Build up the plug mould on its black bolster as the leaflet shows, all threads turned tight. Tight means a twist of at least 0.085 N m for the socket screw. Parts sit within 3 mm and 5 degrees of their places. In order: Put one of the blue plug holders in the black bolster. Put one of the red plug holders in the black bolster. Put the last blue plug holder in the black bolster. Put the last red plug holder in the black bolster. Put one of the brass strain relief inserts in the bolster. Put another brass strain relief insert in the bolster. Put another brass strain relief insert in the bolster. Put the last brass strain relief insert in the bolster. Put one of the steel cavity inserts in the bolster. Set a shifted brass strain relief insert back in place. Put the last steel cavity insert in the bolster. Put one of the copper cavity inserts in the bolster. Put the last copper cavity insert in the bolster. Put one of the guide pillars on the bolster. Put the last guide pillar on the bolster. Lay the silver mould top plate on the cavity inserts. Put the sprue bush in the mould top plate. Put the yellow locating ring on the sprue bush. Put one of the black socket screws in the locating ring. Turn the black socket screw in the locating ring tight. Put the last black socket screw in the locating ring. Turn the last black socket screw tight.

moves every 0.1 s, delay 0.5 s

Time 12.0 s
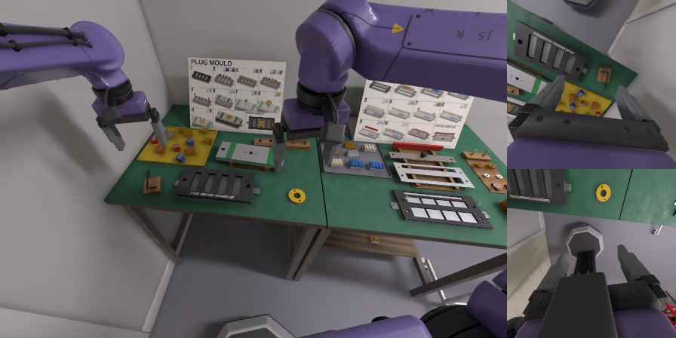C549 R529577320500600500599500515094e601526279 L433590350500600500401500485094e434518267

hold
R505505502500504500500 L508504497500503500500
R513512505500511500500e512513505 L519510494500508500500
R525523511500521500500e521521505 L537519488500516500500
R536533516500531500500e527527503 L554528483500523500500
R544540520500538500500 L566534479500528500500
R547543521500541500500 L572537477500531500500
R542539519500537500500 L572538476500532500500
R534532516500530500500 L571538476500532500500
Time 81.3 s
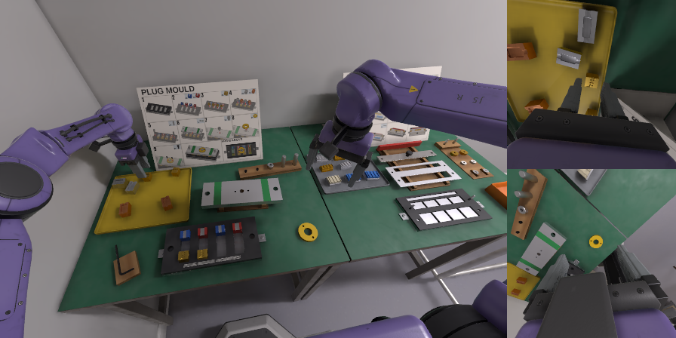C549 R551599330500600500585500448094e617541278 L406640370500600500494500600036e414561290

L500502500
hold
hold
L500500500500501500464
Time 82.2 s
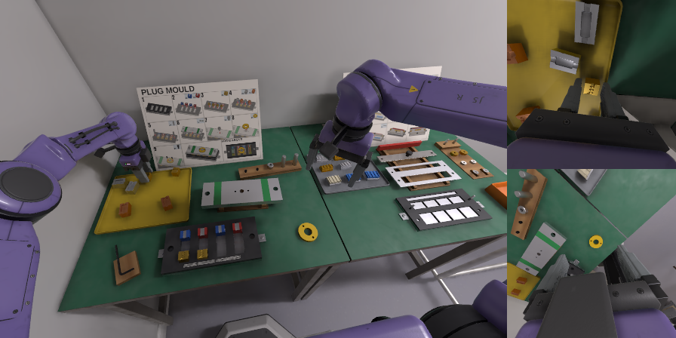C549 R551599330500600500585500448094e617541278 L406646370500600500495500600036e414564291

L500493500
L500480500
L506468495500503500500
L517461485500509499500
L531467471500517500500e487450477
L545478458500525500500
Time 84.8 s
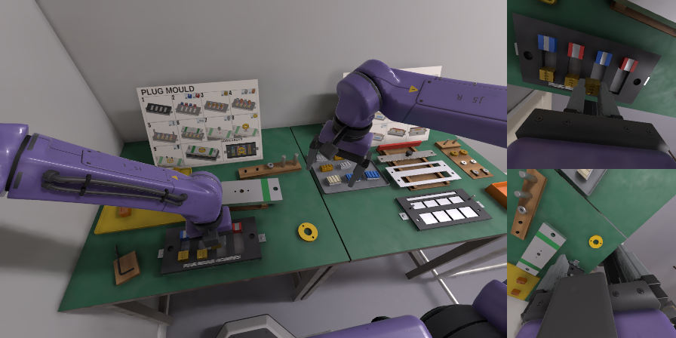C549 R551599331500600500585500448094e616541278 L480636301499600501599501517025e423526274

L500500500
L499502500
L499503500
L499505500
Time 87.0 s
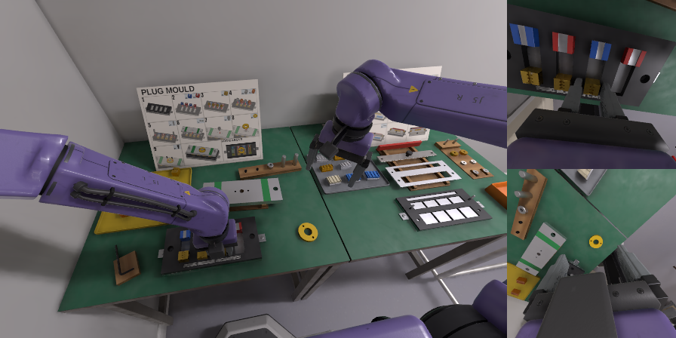C549 R551599330500600500585500448094e617541278 L482643300500600500599500514033e427528277

L493475510500501500500
L481475528501503500500
L468483546501504500500
L459492559501505500500e467520504
L455497565502506500500e470525507
L454500567502506501500e474527509
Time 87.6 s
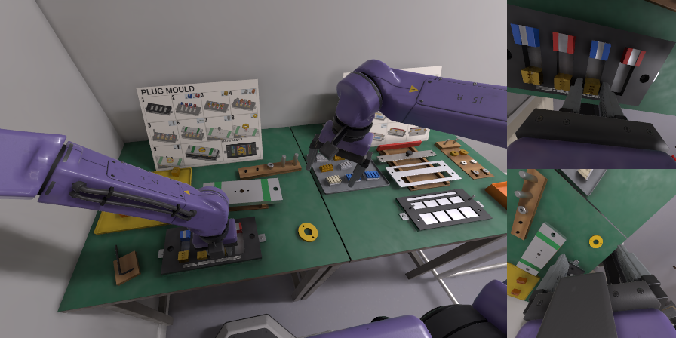C549 R551599330500600500585500448094e617541278 L482640300500600500599500514033e425527275

L454500567503506501500
L455500567503506501500
L454500567503506501500
L454500568503506500500
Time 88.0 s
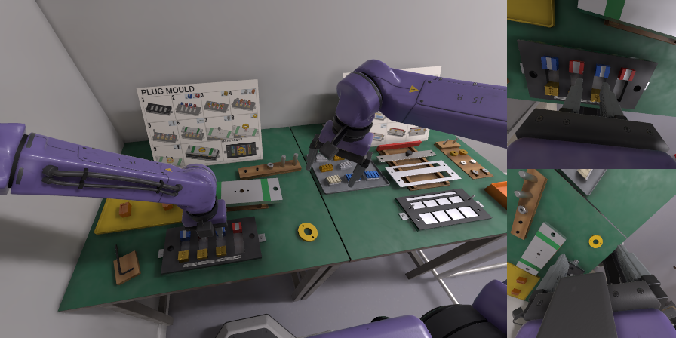C549 R551599331500600500585500448094e617541278 L473635314500600501600499510033e415532276

L454500568503506500500
L455500568503506500500
L456500567504506500500
L457501566504506501500
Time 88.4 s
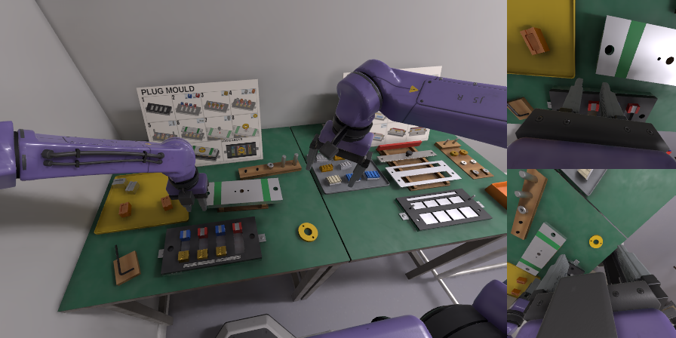C549 R551599331500600500585500448094e617541278 L458635336500600504600500503033e409540279

L462505557
L472513542503503501500
L484517525502502500500
hold
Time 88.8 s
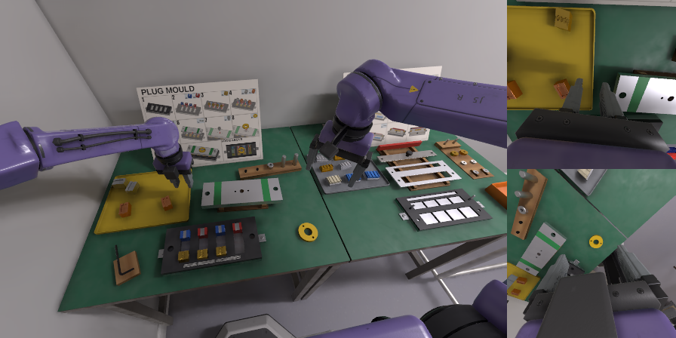C549 R551599330500600500585500448094e617541278 L444635357501600505600499496033e410550285

hold
L501502501
hold
hold
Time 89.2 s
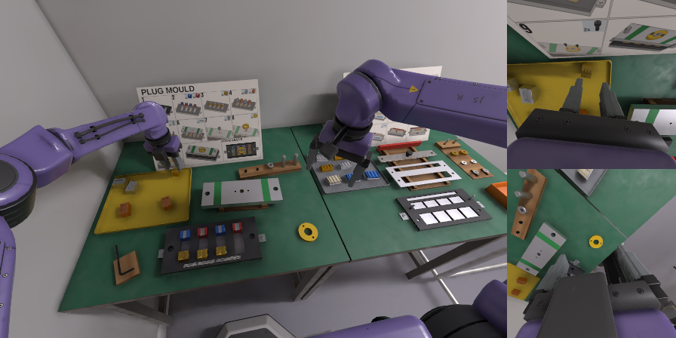C549 R551599330500600500585500448094e617541277 L433637374501600508600500492033e415562291

L500506501
L500513500500499500500
L500518500
L500519499
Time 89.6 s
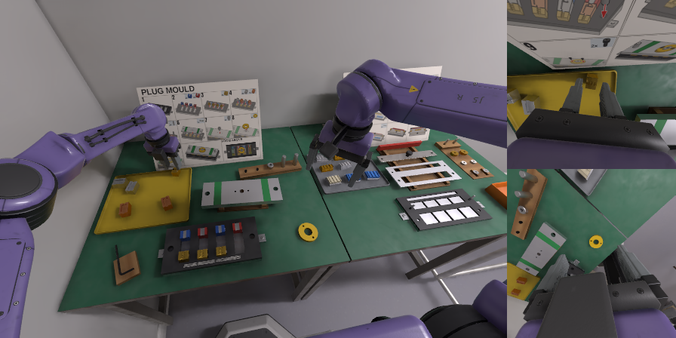C549 R551599331500600500585500448094e617541278 L432639376501600509600500491033e416563292

L499513500
hold
hold
L500500500
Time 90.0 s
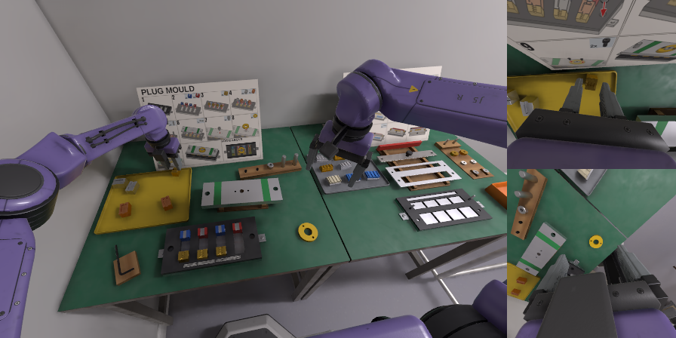C549 R551599331500600500585500448094e617541278 L432642376501600509600500491033e416565292

hold
hold
L500500500500499500467
hold
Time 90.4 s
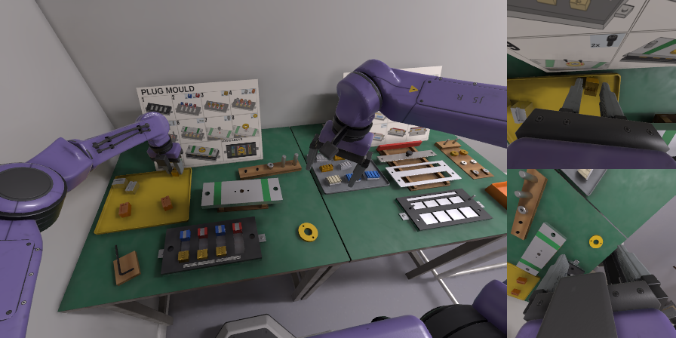C549 R551599330500600500585500448094e617541278 L431646376501600509600500492033e416567293

hold
hold
hold
hold
L500492500
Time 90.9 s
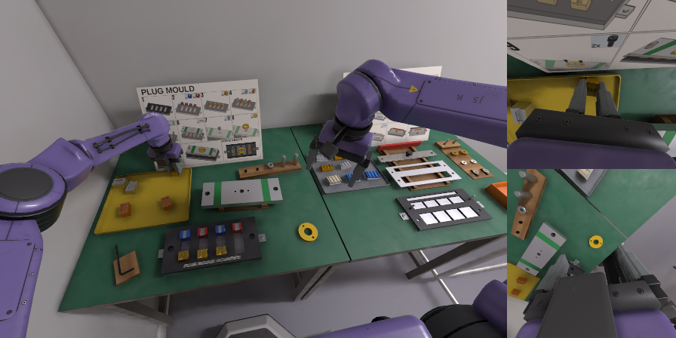C549 R551599330500600500585500448094e617541278 L431646376501600509600500492021e416567293

L500479500
L506467492500504500500e489480492
L518462479500511500500
L532468463500520500500
L545479449500527500500
L553490439499532500500
L558497434499534500500
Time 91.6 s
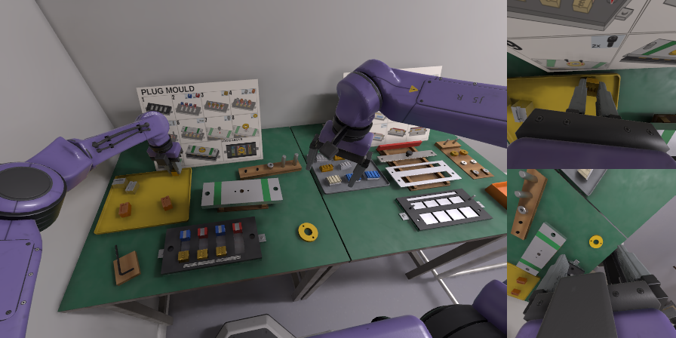C549 R551599330500600500585500448094e617541277 L432643376501600509600500492021e416564292

L559500432499535500500e486484484
L559500431499536499500
L559500431499536499500
L558500432499536499500
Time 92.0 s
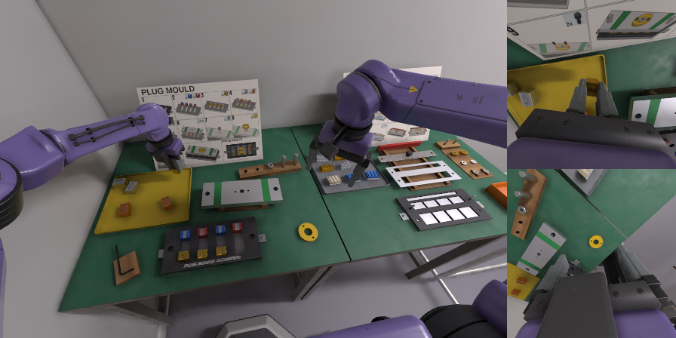C549 R551599331500600500585500448094e617541278 L443633363502600509595501467021e408553285

L559500432499536500500
L559501432499536500500
L559500432499535500500e517495508
L557501432499535500500
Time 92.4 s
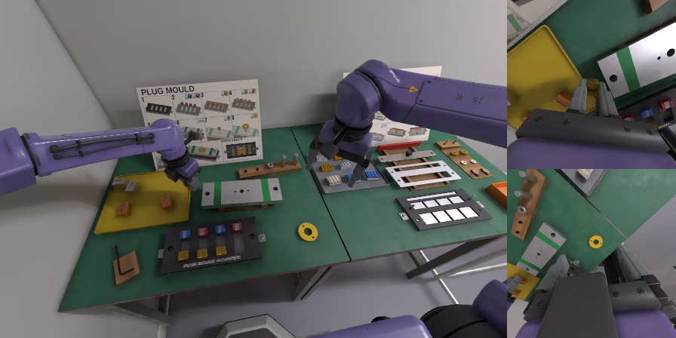C549 R551599330500600500585500448094e617541278 L459633344505600508578501438021e404548280

L549505440499530500500
L537514455499524500500
L524517471499515499500
hold
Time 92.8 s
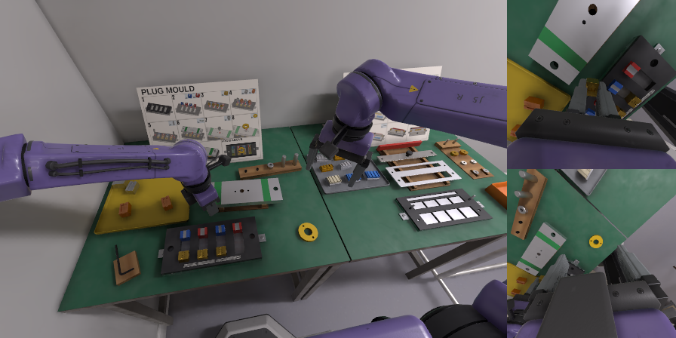C549 R551599330500600500585500448094e617541278 L478633322508600505548501413021e408544281

hold
hold
L500500499
hold
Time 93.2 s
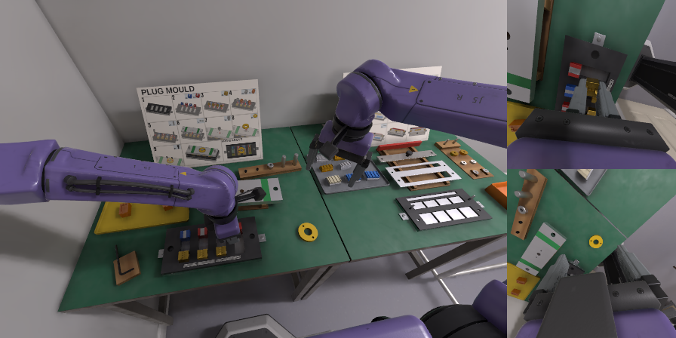C549 R551599331500600500585500448094e617541278 L492635305508600502519500402021e415545285

hold
L500501500
L500503500500501500500
L500505500
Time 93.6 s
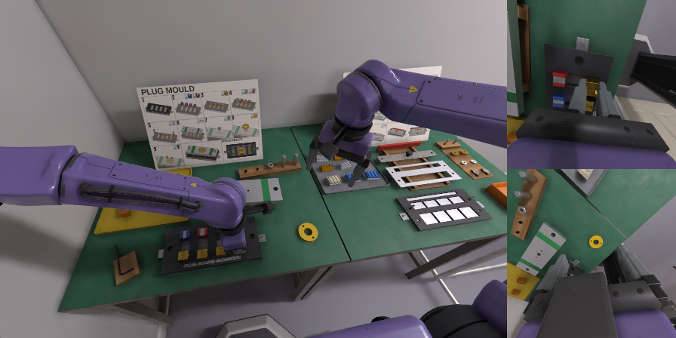C549 R551599330500600500585500448094e617541278 L494638302509600501514500401021e416546286

L500506500
L500507500
L500507500
L500507499
L500507498
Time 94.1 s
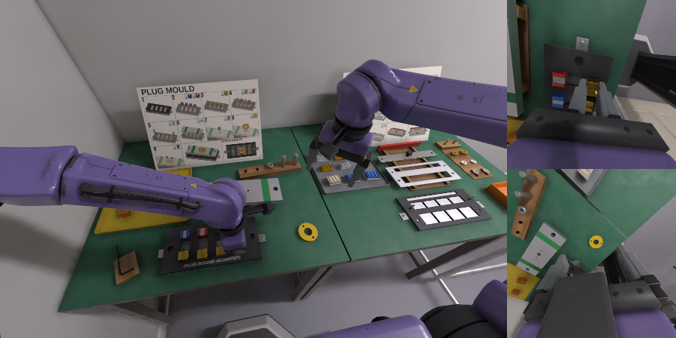C549 R551599330500600500585500448094e617541278 L494638302509600501514500401021e416546286

L500506498
L500505499
hold
hold
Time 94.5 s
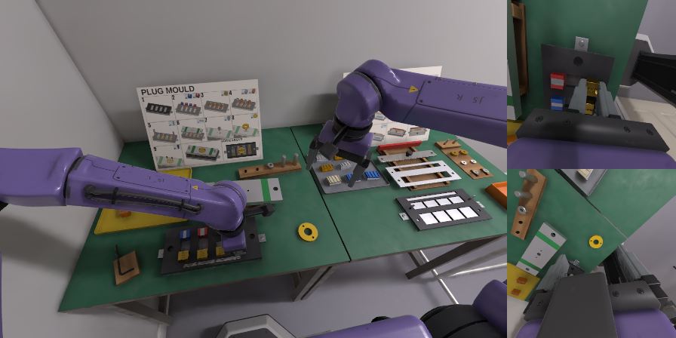C549 R551599330500600500585500448094e617541278 L494641302509600501513500401021e416547287

hold
L500502499500500500512
hold
hold
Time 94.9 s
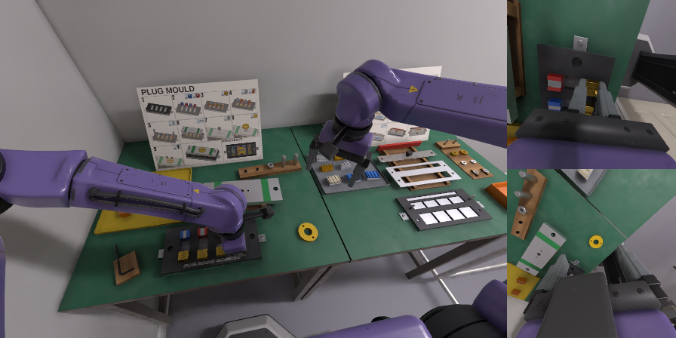C549 R551599330500600500585500448094e617541278 L494643302509600501514500401021e417548287

hold
hold
hold
L499494501
L498481501500498500500
